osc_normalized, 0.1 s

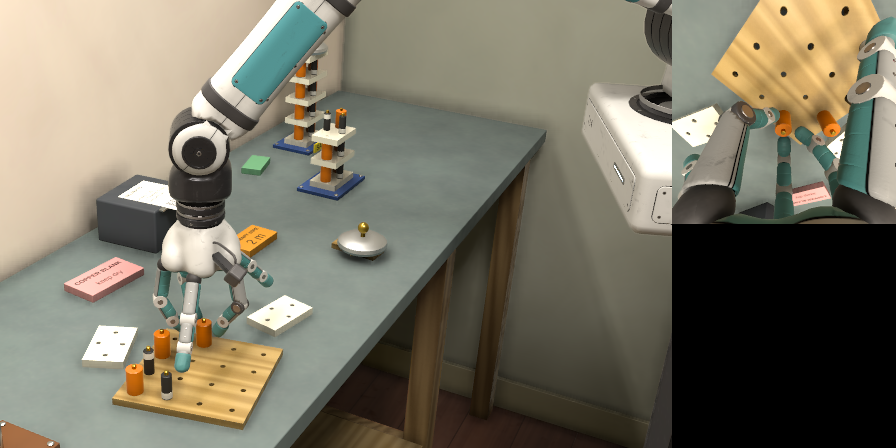R 657 116 43, 0 -1 -100, 95 -31 0, 28, tips 0 -22 147, 111 -36 131, 13 18 146, -13 18 146, -113 -37 129. Camera 437 1116 673, 5 -90 -43, -100 -8 5

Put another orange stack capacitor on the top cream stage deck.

[0.000, 0.000, 0.000, 0.000, 0.000, 0.000, 0.64, 0.000, 0.000, 0.000, 0.000, 0.000, 0.000, 0.000, 0.000, 0.000, 0.000, 0.000, 0.000, 0.000, 0.000, 0.000]
